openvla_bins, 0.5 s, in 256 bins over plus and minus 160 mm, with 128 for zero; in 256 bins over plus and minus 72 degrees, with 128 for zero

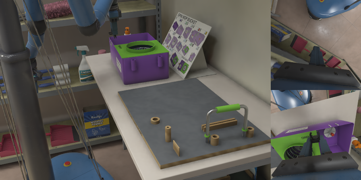R -115 -323 1758, 7 85 52, -24 -49 84, 29. L -617 6 1981, 6 90 43, -78 31 -55, 0. Base. Camera 1487, -6 -90 -43

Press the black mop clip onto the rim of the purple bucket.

109 121 201 118 128 131 1 128 128 128 128 128 128 0 128 128 128
